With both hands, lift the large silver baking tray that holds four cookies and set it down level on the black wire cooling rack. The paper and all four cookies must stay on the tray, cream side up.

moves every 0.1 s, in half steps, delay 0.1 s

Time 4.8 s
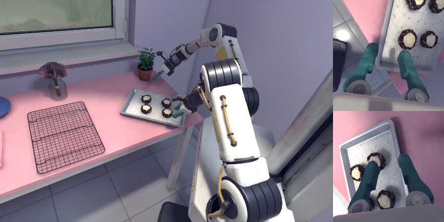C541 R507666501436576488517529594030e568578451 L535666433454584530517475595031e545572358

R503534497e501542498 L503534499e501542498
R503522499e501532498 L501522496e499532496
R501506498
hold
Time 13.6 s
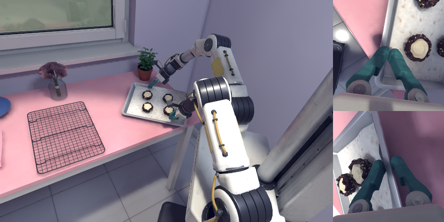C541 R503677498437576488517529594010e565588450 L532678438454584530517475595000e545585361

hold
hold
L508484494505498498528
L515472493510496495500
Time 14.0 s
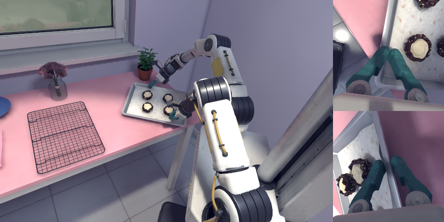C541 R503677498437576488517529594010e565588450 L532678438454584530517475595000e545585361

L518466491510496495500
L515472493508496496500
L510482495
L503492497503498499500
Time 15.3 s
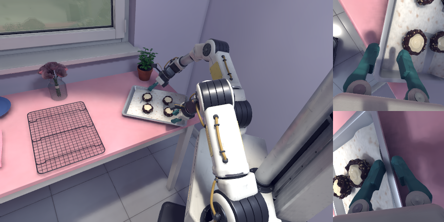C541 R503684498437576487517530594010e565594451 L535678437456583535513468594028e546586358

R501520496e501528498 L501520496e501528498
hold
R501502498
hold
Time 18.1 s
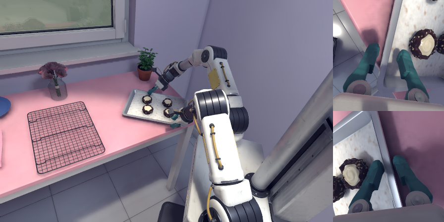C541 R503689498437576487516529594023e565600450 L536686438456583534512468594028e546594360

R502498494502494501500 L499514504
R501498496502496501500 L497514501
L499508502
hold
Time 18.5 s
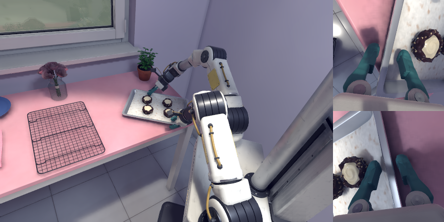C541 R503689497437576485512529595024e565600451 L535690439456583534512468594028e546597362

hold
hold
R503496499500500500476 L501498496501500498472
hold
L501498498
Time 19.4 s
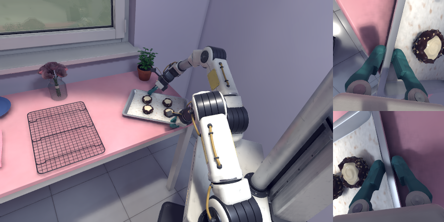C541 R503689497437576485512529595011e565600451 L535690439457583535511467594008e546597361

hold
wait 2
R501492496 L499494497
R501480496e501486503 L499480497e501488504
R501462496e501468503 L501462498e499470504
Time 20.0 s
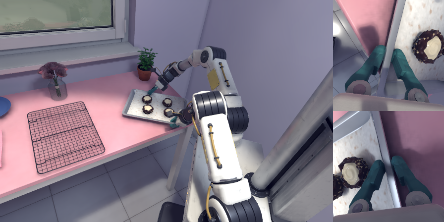C541 R503689497437576485513529595011e565600451 L535690439457583534511467594008e546597361

R503448499e501456503 L501450498e499458502
R503448497e500456500 L501450498e499458502
R501456496e499462502 L501458498e499462504
R501470496e499476504 L501472498e499476504
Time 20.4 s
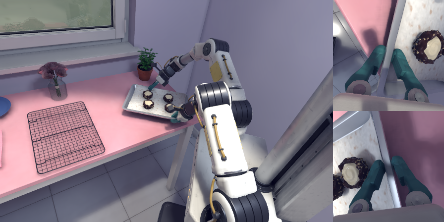C541 R503679497437576485513529595011e565590451 L535680439457583534511467594008e546586361

hold
hold
hold
hold
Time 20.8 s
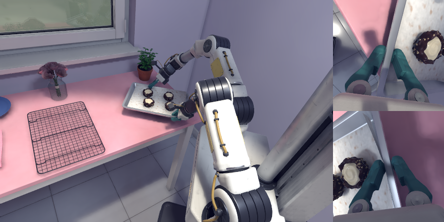C541 R503678497437576485513529595011e565589451 L535679439456583534511467594008e546585362

hold
hold
hold
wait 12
R496494492 L494496492
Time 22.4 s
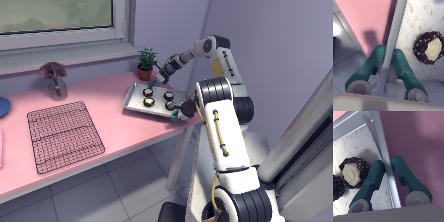C541 R503678497437576485513529595011e565589451 L535679439456583534511467594008e546585362

R492494487502500501500 L484496484499504502500
R484494480502502501500 L474496476499506502500
R479496476502504501500 L466496469498506499500
R471496469502506501500 L454496463498508499500
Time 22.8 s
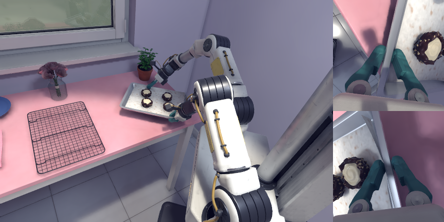C541 R499678494436576486515530594011e564587450 L530679436458583536514467593008e544582359

R466496465502508501500 L444496455497510501500
R459494458503508499500 L436496448499510502500
R456494455503510499500 L429498443499512502500
R453494452502510501500 L423498441499512502500
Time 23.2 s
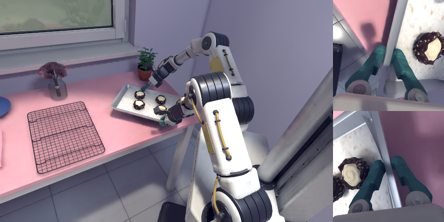C541 R492678488436576490521529593011e562585448 L519678428460583539520466592008e540578354

R453494454502510501500 L422498443497512501500
R451496453502510501500 L422496443497512501500
R453496454503512499500 L422498445499512502500
R453494454503512499500 L420498445499512504500
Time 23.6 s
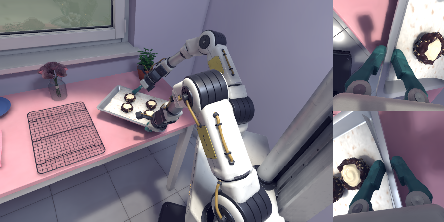C541 R482678479435576496529530591011e558583445 L503678416465584542528467590008e535574348

R451494453502510501500 L420498445499512504500
R448496454502510501500 L419498446499512502500
R450496455503510499500 L420498449499512502500
R450494455503512499500 L418498448499510502500
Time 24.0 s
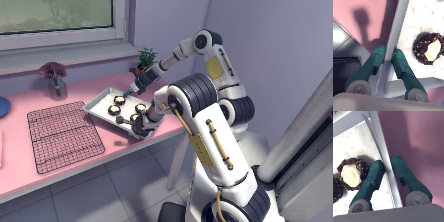C541 R471678471435576502538529588011e553582442 L487678406468583545537467587008e527573340

R450494455502510501500 L418498450499510502500
R449494457502510501500 L419498453499512502500
R447494456502510501500 L417496452499512502500
R447496456503510499500 L417496452499512502500
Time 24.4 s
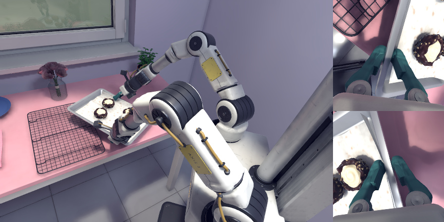C541 R460678462436576508545530584011e547583438 L470679397473584548544467583007e518575333

R447496456503512499500 L417496452499510504500
R446496456503512499500 L416496454501510504500
R447496458503512499500 L418496457501510503500
R447498458504510501500 L418500457499510502500
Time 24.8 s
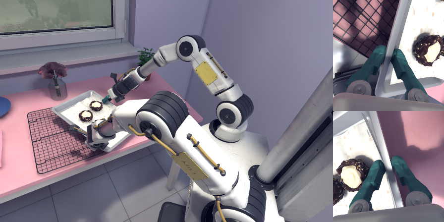C541 R448678454437577513553530579011e537584429 L452679388477583550552467579007e512580329

R447500458504510501500 L418502457499510504500
R447504458503510499500 L415504458499510504500
R446504460504510499500 L417506458499510502500
R450502461504510499500 L425506461501508503500
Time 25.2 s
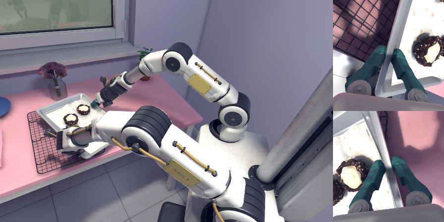C541 R437679446438577518559530575011e525587413 L435680380482584552559467574007e505590328

R457502466504510499500 L433504466501506504500
R463498472504508499500 L442500471501504504500
R472498477 L455498478499504504500
R480496485504502501500 L465496484499504504500
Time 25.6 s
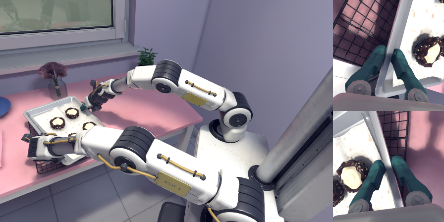C541 R428680440440577523564530571011e517596396 L422681374486583554563466570007e499604326

R487496489504502501500 L477496488
R494496494 L487496494
R501498498503500499500
hold
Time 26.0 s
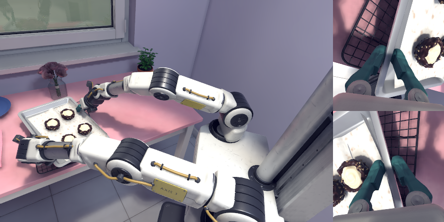C541 R424681438440576524565530570011e516601392 L417681372486583554564466569007e497613324

L503496499
hold
hold
hold
hold
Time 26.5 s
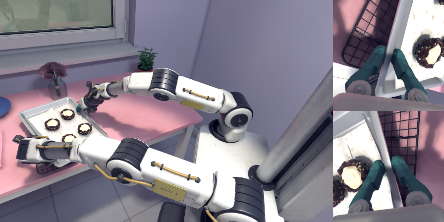C541 R424681438440576524565530570011e515601392 L417681372486583554564466569007e497613324

hold
hold
hold
hold
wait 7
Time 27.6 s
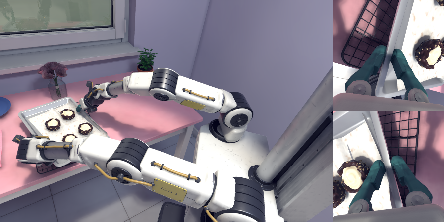C541 R424681438440576524565530570011e515601392 L417681372486583554564466569007e497613324

hold
hold
hold
hold
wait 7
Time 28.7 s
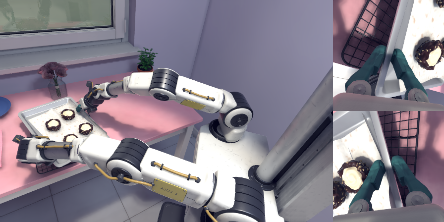C541 R424681438440576524565530570011e515601392 L417681372486583554564466569007e497613324

hold
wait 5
R504502499 L503502499
R504508499 L503508499
R504514499 L503514499
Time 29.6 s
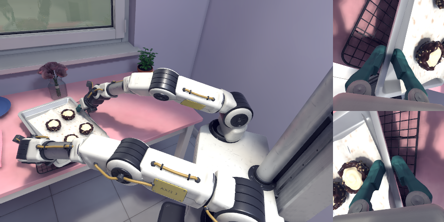C541 R425681438440576524565529570011e515602392 L417682372486583554564466569007e497614324

R504514499 L503516499
R504514499 L503514499
R504508499 L503508499
R504504499 L503504497
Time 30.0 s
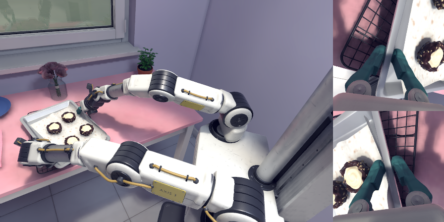C541 R425685438440576524566529570011e515604393 L417685372486583554564466569008e497617324

hold
hold
L501498498
hold
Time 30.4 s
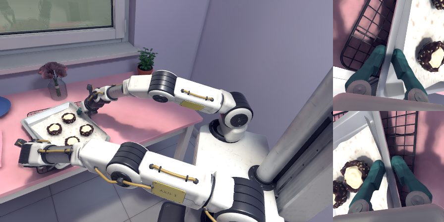C541 R425685438440576524565529570011e515604393 L417686372486583554563466569008e497617324

hold
hold
R503498499500500500514 L501498498499500504517
hold
hold
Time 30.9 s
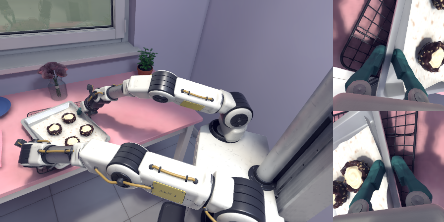C541 R425685438440576525566529569011e515604393 L417686372486583554564466569008e497617324

hold
hold
hold
R508488501 L506486496
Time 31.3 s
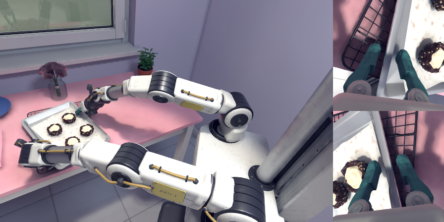C541 R425685438440576525566529570025e515604393 L417686372485583554564467569025e497617324

R517468500 L505468487
R532444499502500501516 L510446478500500500516
R546426495 L522428467
R560422491500500500540 L534420463500500500540
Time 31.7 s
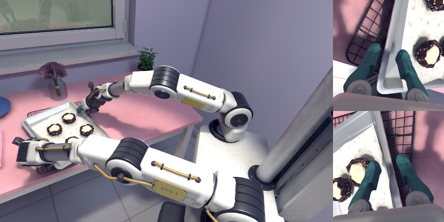C541 R427680438440576525566529570025e517597392 L417681370485583554564467569025e497610324

R568426488498500499540 L545424463500500500540
R563442488499500497540e545428503 L549440468498502499540
R550460490499500497540e537448502 L545456475498502499526
R532478492500500500540e522472499 L531476485
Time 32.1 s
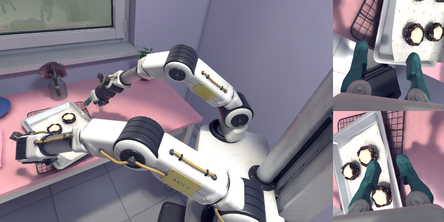C541 R440665435440576525565529570025e526579392 L425666362484583554564468569067e503589320

R517492495500500500540e508490496
R507498498500500500518e501500496
Re497504497
hold
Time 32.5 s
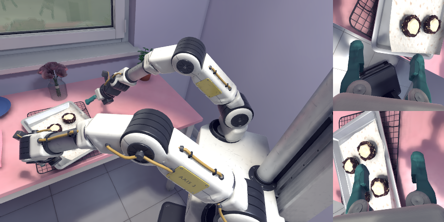C541 R443663434440576525565529570071e530575392 L428664361485583553564468569072e506584319

hold
hold
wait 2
R502498501
R503498503 L504496501
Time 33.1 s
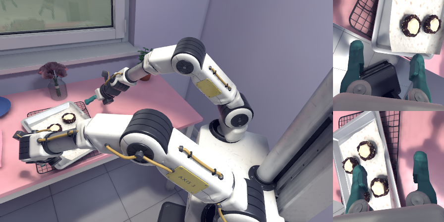C541 R444663434440576525565529570072e530575392 L429664361485583553564468569072e506584319

hold
hold
hold
hold
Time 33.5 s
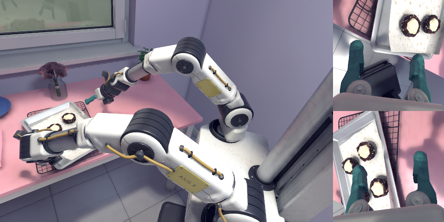C541 R444663435440576525565529570072e530575392 L429663361485583553564468569072e506584319

hold
hold
hold
hold
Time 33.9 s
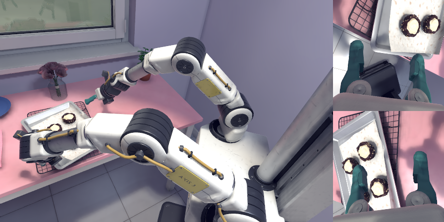C541 R444663435440576525565529570072e530575392 L429663361485583553564468569072e506584319

hold
hold
hold
hold
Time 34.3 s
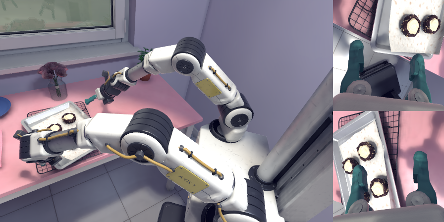C541 R444663435440576525565529570072e530575392 L429663361485583553564468569072e506584319

done
